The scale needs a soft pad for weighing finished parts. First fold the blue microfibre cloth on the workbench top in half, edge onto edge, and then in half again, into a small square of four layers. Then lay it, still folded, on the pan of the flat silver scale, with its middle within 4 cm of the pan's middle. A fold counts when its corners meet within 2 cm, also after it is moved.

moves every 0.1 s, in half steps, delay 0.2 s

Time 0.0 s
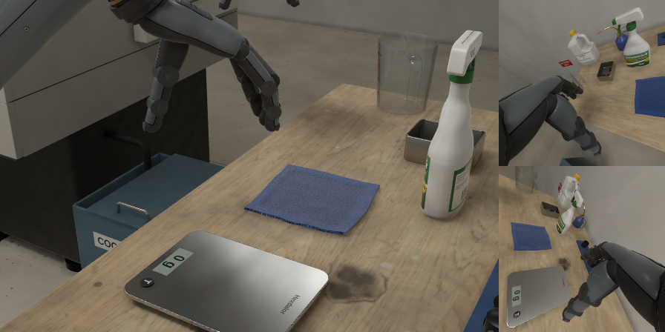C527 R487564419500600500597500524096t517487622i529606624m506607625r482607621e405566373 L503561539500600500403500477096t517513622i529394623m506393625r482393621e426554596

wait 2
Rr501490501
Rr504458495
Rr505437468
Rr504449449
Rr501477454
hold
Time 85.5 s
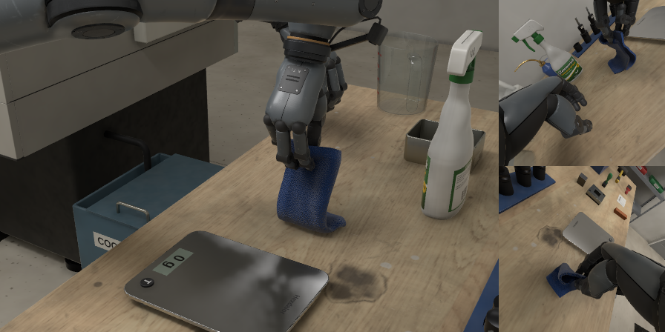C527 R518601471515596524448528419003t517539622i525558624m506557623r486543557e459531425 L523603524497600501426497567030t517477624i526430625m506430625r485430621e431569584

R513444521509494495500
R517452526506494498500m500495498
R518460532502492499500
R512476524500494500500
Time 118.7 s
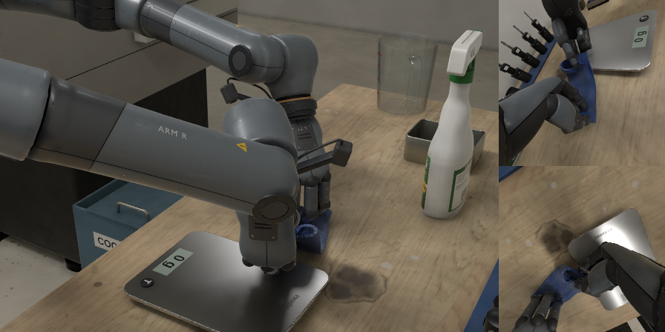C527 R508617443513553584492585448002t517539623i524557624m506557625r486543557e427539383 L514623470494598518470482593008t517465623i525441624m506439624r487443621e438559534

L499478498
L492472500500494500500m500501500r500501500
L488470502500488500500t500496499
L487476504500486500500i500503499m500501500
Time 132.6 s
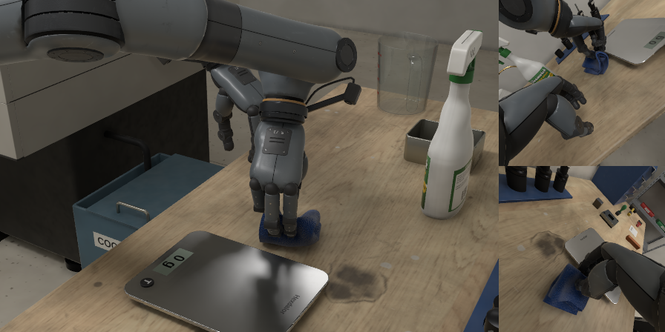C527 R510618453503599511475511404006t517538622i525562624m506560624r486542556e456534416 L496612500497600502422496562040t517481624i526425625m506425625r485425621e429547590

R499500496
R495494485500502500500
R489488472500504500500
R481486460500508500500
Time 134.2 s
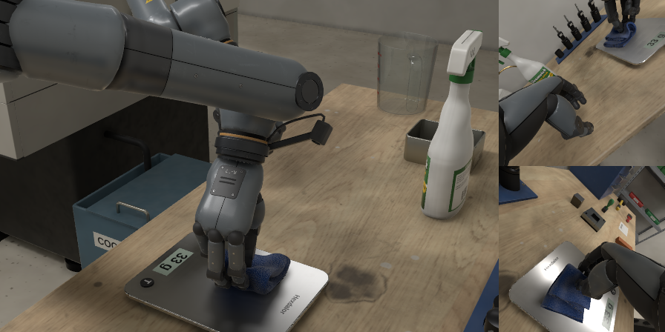C527 R494618424505599509460510409006t516538622i525561624m506560624r486542556e438532393 L496612500497600502422496562040t517481624i526425625m506425625r485425621e429547590

hold
hold
hold
L489500478500504500500e505492490
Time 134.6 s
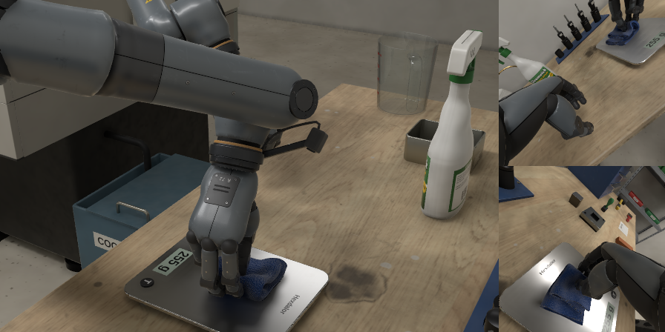C527 R493619423505599509460510409006t516538622i525561624m506560624r486542556e438532393 L496612501497600502422496562040t517481624i526425625m506425625r485425621e429547590

L477498455500506500500
L468496432500508500500
L463496417500508500500
L460494412500508500500
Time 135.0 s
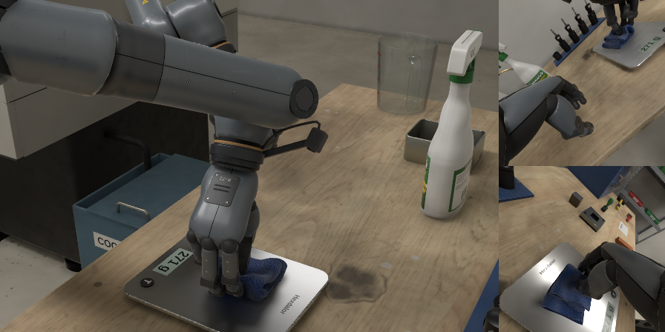C527 R493619423504599509460510409006t516538622i525561624m506560624r486542556e438532393 L493612496497600502423496564040t517481624i526425625m506425625r485425621e431546587

L460494414500506500500
L467496429500506500500
L475498447500506500500e512496465
L487498471
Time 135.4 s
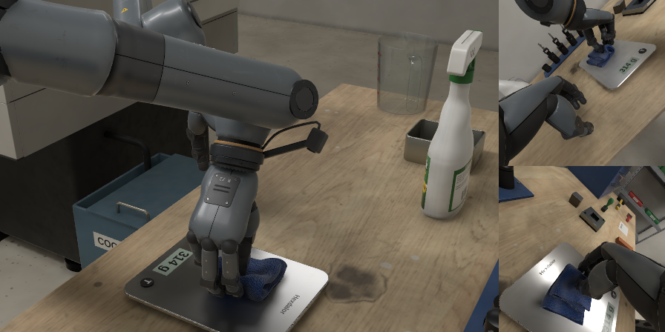C527 R493619423504599509460510409006t516538622i525561624m506560624r486542556e438532393 L484610475497600503428496569040t517481624i526425625m506425625r485425621e437547575

hold
hold
hold
hold
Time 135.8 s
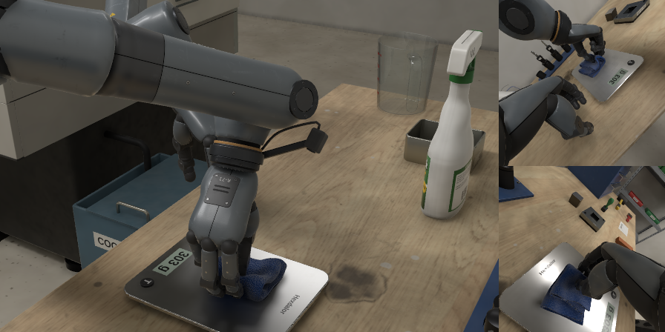C527 R493619423504599509460510409006t516538622i525561624m506560624r486542556e438532393 L482610470497600503429496570040t517481624i526425625m506425625r485425621e438546572

hold
hold
L499498498
hold
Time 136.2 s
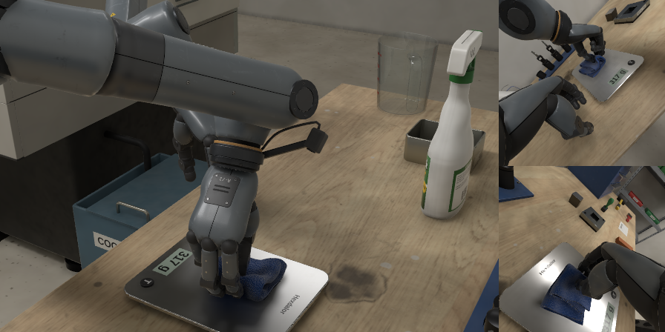C527 R493619423504599509460510409006t516538622i525561624m506560624r486542556e438532393 L482610470497600503429496570040t517481624i526425625m506425625r485425621e437546572

hold
hold
R500494500495500504500
R498486501489500506500
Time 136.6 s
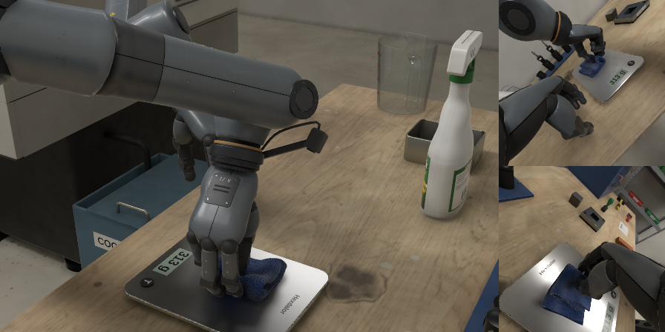C527 R493619423504599509460510409006t516538622i525561624m506560624r486542556e438532393 L481610470497600503429496570040t517481624i526425625m506425625r485425621e438546572

R501488504478500509500e531492532
R502492508471500513500
R506494511467500515500
R506496511465500515500
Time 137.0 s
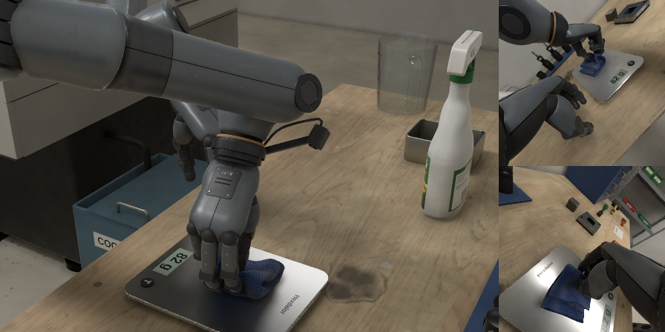C527 R492617422500600501460501408006t516538622i525561624m506561624r486542556e441531396 L481610470497600503429496570040t517481624i526425625m506425625r485425621e438546572

R504496511467500515500
R503496510471502513500
R502498508473502513500
R502500508476500510500e528508548
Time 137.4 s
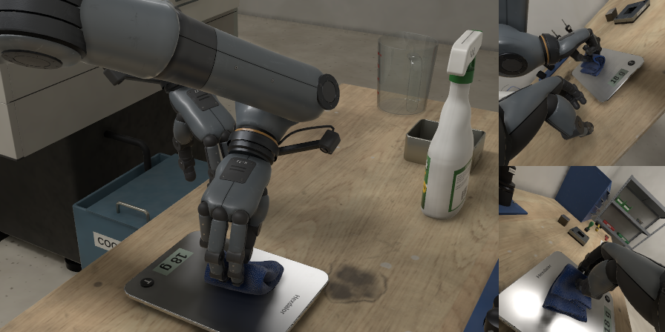C527 R493616424488596473462471412006t516539621i525561624m506561625r486542556e453533410 L482610470497600503429496570040t517481624i526425625m506425625r485425621e438546572

R501500504485498507500e517502533
R501498502494500502500i499490497
hold
hold
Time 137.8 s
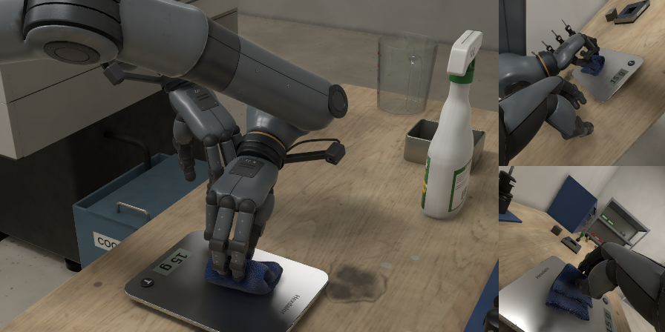C527 R494615425482590460464456417006t517539621i525562624m506561625r486542556e457534417 L482610470497600503429496570040t517481624i526425625m506425625r485425621e438546572

R498500494502500499500
R496502493506500498500t502508498i499493498m500494497r500499502
R494502489511500494500t501496501i500501500m500501499r500499505
R493502485518500492500t500492502i500502500m500502500r500496507
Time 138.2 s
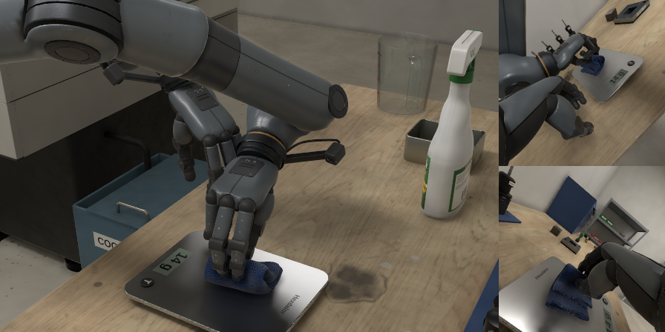C527 R493615424482590460464457418006t517539621i525561624m506561625r486542556e457534417 L482610470497600503429496570040t517481624i526425625m506425625r485425621e438546572

R493504483524500490500t500485502i501508500m500509500r500498507
R493506483527500487500t500491501i500503500m500504500r500500506
R493506483529500487500t500488500i501506500m500506500
R493502483527500487500t500484500i501509500m500508500
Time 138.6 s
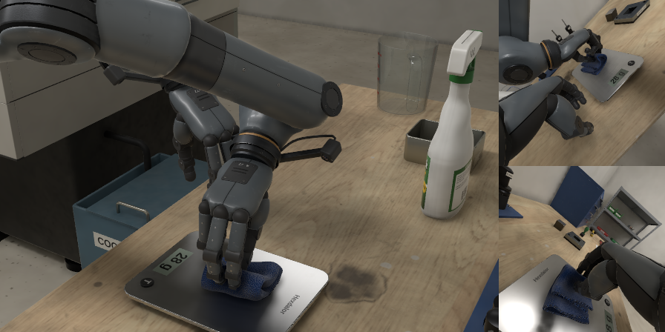C527 R492616422487595472462469413017t517531623i525565625m506564625r487539563e452532409 L482610470497600503429496570040t517481624i526425625m506425625r485425621e438546572

R494490489522500489500t500483499i501510500m500509500
R497476499517498493500t500486499
R504468520511496496500t500494499i500502500
R510466539506496498500t500504501
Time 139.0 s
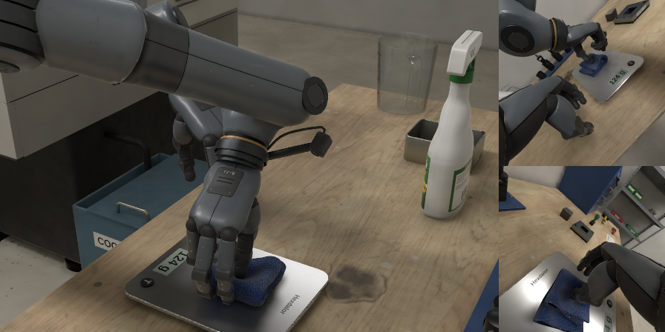C527 R491616419497600492460491409043t517515623i526575625m506574624r487540567e443530398 L481610470497600503429496570040t517481624i526425625m506425625r485425621e438546572

R513466548506494498500t500507501
R512468544506494498500
R506480525504496499500
R502492508t500502500
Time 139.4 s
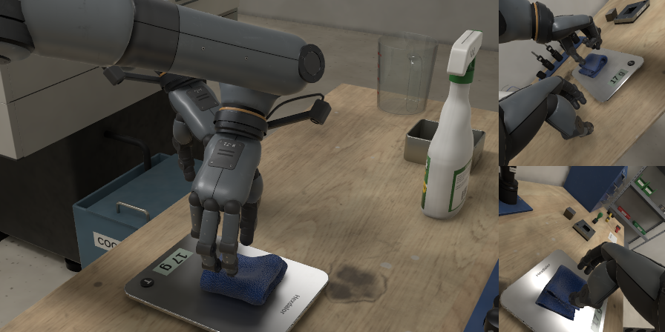C527 R493608428500600499463499407046t517514624i526577625m506577624r487540567e442528398 L482610470497600503429496570040t517481624i526425625m506425625r485425621e438546572

R500500500
L500500500
R499500498
R495498485
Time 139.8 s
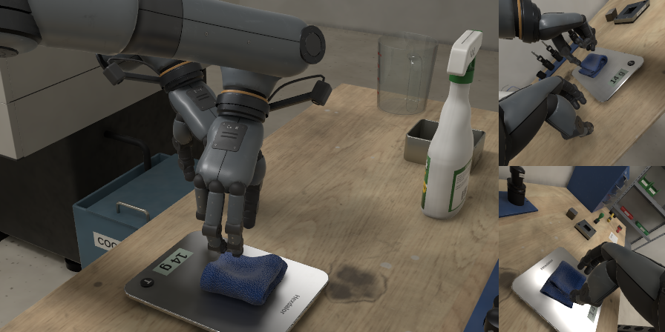C527 R494606430500600500464500407044t517516624i526577625m506577624r487540567e442527399 L482610470497600503429496570040t517481624i526425625m506425625r485425621e438546572

R492496473
R493498479
hold
R500500500
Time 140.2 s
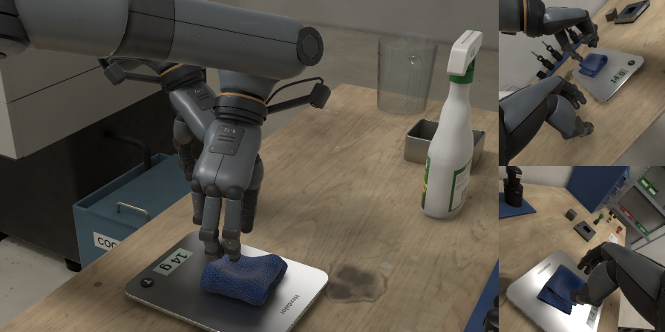C527 R493606426500600500465500407044t517516624i526577625m506577624r487540567e440527397 L482610470497600503429496570040t517481624i526425625m506425625r485425621e437546572

hold
hold
hold
R497504497509502495500m500499500
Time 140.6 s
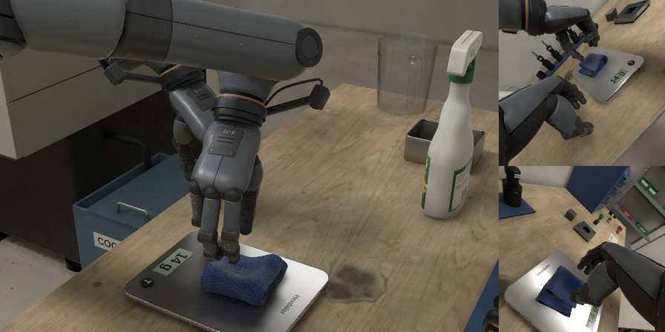C527 R493606426500600500465500407044t517516624i526577625m506577624r487540567e440528396 L482610470497600503429496570040t517481624i526425625m506425625r485425621e438546572

R496510495518504492500t501510499i500495499m500496499r500500499
R495514491520504491500t500502500i500498500m500498500r500499500
R496514493520504491500t500506500i500497500m500497500r500499500
R499514498517502493500t501517496i499491499m500491498r500500498
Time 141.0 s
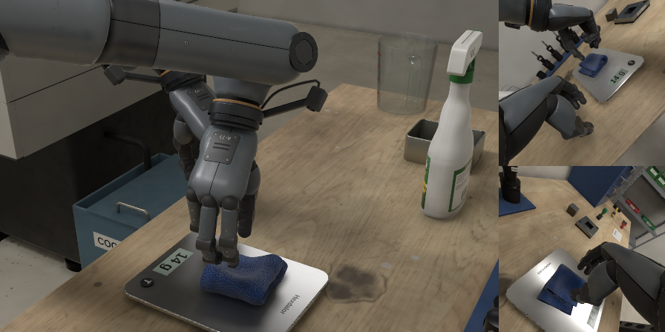C527 R493608425505599510463511408036t517522623i526574624m506574624r487540566e435529392 L482610470497600503429496570040t517481624i526425625m506425625r485425621e437546572

R501516502511500496500t500503500i500498500m500499500r500501500
R502514506510500497500t500495501i500502501
R502512508511500494500i500504501
R504510507515500493500i500502500r500500501
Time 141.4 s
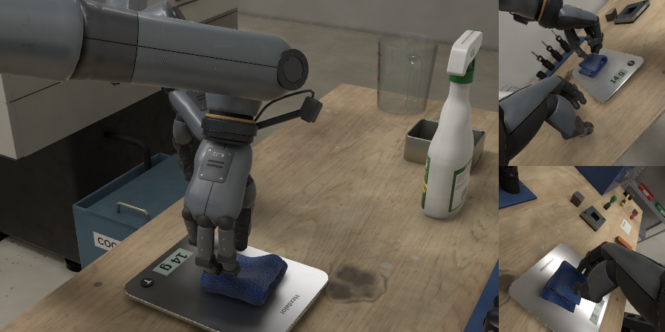C527 R493611425508598520462521410024t517529622i526570624m506570624r487540566e432530389 L481610470497600503429496570040t517481624i526425625m506425625r485425621e438546572

R502510506517500493500
R501510504515500493500
R501508504513500494500
R501508502511500494500
